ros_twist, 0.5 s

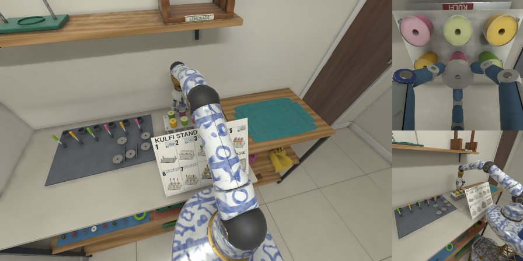R 708 51 143, 13 -2 -99, 50 87 5, 47, tips 0 -31 146, 28 16 146, -28 16 147. Base. Head -14 50. Camera 15 133 764, 62 -15 -77, -23 -97 0

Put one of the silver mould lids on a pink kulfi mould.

twist: {linear: {x: 0.014, y: -0.002, z: -0.033}, angular: {x: -0.01, y: 0.04, z: 0.00}}
gripper: {position: 0.033}
thumb: {thumb_x: 0.000, thumb_y: 0.000, thumb_z: 0.000}
index: {index_x: 0.000, index_y: 0.000, index_z: 0.000}
middle: {middle_x: 0.000, middle_y: 0.000, middle_z: 0.000}
cmd_vel: {linear: {x: 0.000, y: 0.000}, angular: {z: 0.000}}
head: {pan: 0.00, tilt: 0.00}
